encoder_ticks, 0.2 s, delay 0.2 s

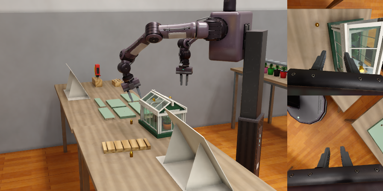R joints 94 45 -121 110 -63 -6 49, 415 -199 212, 0 0 -100, 97 24 0, 26. L joints 90 28 -129 59 -58 39 77, 539 238 192, -24 -26 -94, -71 -61 35, 46. Torso joints 921. Base. Camera -529 1904 732, 50 -83 -26, -86 -52 -1
3122,2559,673,3297,1334,1976,2600,26,3070,2370,583,2720,1389,2492,2922,46,921,0,0,2048

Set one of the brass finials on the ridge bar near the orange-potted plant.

3122,2559,673,3297,1334,1976,2601,26,2977,2427,640,2744,1580,2312,2898,46,921,0,0,2048
